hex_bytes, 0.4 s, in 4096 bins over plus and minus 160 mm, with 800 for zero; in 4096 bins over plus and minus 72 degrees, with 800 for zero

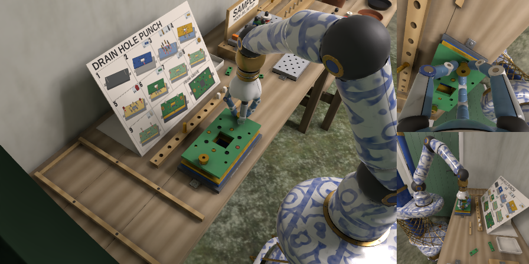R 141 702 698, 0 100 0, 83 0 -56, 22, tips 0 -19 146, 17 10 147, -17 9 146. Base. Camera 768, 2 75 67, 100 -2 0

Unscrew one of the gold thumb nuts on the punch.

7FC8057FD7FF8002BEF528008137F27F27E27F68238087F0800800800
